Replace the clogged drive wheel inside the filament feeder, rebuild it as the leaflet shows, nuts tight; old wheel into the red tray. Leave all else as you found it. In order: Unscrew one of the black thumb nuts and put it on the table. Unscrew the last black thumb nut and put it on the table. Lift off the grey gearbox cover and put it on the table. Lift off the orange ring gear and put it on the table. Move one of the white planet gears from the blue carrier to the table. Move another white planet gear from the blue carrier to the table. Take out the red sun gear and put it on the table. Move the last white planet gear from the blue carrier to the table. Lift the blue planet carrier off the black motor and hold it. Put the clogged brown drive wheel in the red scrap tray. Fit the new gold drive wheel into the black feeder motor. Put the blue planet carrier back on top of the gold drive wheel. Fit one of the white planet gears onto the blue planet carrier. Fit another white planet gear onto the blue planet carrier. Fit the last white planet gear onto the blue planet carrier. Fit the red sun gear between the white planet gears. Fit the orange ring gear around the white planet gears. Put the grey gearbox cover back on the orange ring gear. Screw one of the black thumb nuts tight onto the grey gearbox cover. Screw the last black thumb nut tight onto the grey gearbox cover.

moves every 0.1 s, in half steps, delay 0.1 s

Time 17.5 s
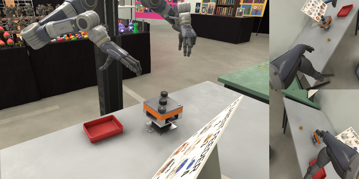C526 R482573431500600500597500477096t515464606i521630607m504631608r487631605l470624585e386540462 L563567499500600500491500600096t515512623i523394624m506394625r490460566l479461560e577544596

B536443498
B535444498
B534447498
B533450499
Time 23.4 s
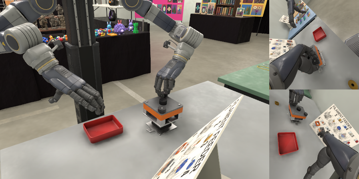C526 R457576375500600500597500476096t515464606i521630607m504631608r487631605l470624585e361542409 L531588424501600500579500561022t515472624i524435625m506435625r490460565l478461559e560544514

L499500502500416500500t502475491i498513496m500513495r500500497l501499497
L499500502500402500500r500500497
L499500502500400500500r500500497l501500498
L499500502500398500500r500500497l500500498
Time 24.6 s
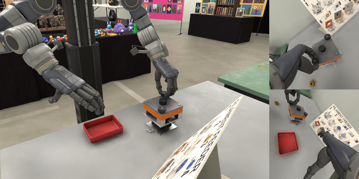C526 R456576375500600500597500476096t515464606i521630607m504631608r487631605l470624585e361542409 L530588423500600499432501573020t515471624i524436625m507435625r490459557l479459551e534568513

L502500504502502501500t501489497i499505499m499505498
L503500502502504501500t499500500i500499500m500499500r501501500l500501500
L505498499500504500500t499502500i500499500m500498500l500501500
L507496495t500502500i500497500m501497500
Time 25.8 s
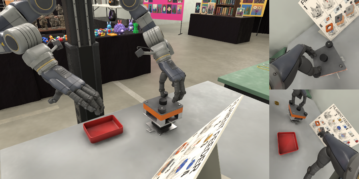C526 R456576375500600501597500476096t515464606i521630607m504631608r487631605l470624585e361542409 L537587414500600499433500574034t521477624i524428625m507427625r490459562l479461557e540565507

L503502543t492500500r500500502l500500502
L480500539t495504501r500500502
L467498522t499505501r500500502
L460500505t501506501
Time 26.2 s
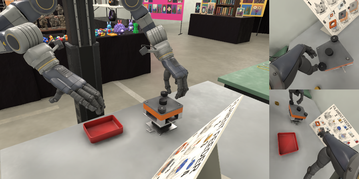C526 R457576375500600500597500476096t515464606i521630607m504631608r487631605l470624585e361542409 L537587422500600499433501574031t511474623i524428625m507427625r490459565l478461559e536568513

L465500485t504506501
L472500468t507505501
L494500462t510500501
L516500463t509495501e525484468
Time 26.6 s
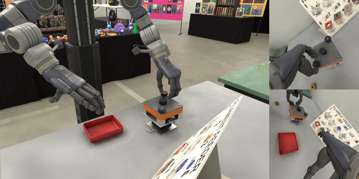C526 R457576375500600500597500476096t515464606i521630607m504631608r487631605l470624585e361542409 L531587419500600500434500575044t511486624i524428625m507427625r490460566l478461559e536567506

L533498478t506492500
L543498497t501490499
L538498517t497490499
L526500535t493493499
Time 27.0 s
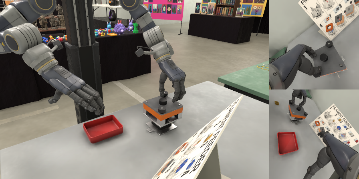C526 R456576375500600500597500476096t515464606i521630607m504631608r487631605l470624585e361542409 L537587414500600500433500575036t524478624i524428625m507427625r490460566l478461559e539565506

L503500543t491499500
L483500541t491505501
L467502525t493510502
L457502507t497513502
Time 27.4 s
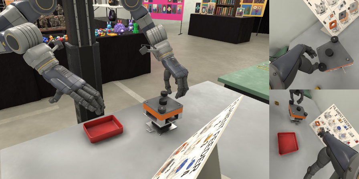C526 R457576375500600500597500476096t515464606i521630607m504631608r487631605l470624585e361542409 L538586422500600499433501574025t513468622i524428625m507427625r490460566l478461559e535568513

L461502487t501513502e506498473
L472500468t506510501e517490459
L495500460t508504501
L516500463t509498500
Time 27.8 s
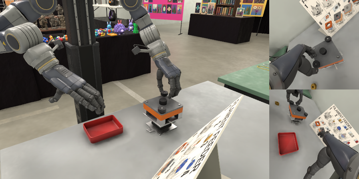C526 R456576375500600500597500476096t515464606i521630607m504631608r487631605l470624585e361542409 L531586419500600500434500575045t509487624i524428625m507427625r490460566l478461559e537567506

L533498478t506492500
L544498495t503488500
L538498517t498487499
L530500536t493488499
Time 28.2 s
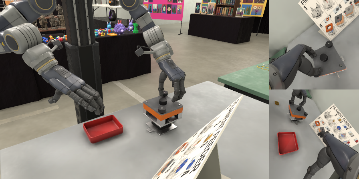C526 R456576375500600500597500476096t515464606i521630607m504631608r487631605l470624585e361542409 L536586414499600500434500575043t528485625i524428625m507427625r490460566l478461559e538566506

L512500544t486493499
L489500544t485503501e483510530
L467502530t488509502e488508514
L456502509t493514502e490506494
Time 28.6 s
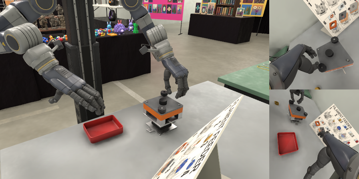C526 R457576375500600500597500476096t515464606i521630607m504631608r487631605l470624585e361542409 L538586422500600499433501574024t514466622i524428625m507427625r490460566l478461559e535568512

L460502486t498515502e500500475
L472502468t504512502
L495500460t508506502
L516500463t510499501
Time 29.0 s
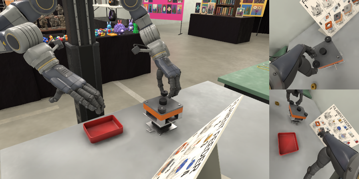C526 R456576375500600500597500476096t515464606i521630607m504631608r487631605l470624585e361542409 L531586419500600500434500575045t506487624i524428625m507427625r490460566l478461559e536567506

L533500478t509492500
L544498495t505486500
L541498517t499484499
L530500533t493486499
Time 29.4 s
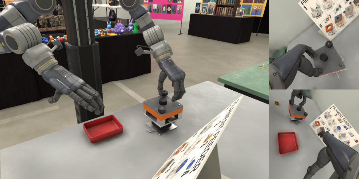C526 R456576375500600500597500476096t515464606i521630607m504631608r487631605l470624585e361542409 L536586415499600500433500575044t527487625i524428625m507427625r490460566l478461559e538566506

L513500542t487488499
L492500546t483498500e481510533
L471502532t486507501
L457502510t490514503
